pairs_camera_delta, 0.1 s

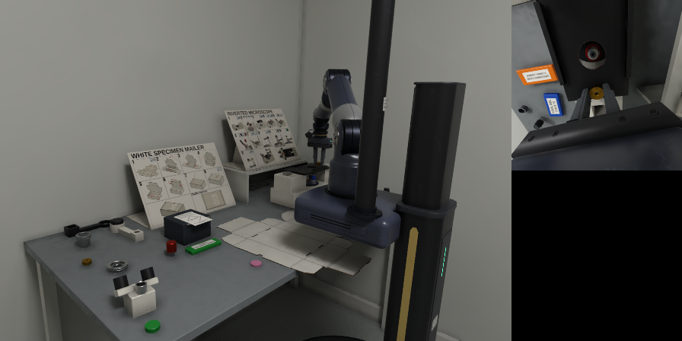R 309 -42 1733, -2 97 22, -84 -14 53, 25. Base. Camera 1265, 2 -97 -22

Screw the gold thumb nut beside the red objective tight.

position x=+0 y=+0 z=+0 rotation rx=-0.6 ry=+26.8 rz=+6.1 grip=-6
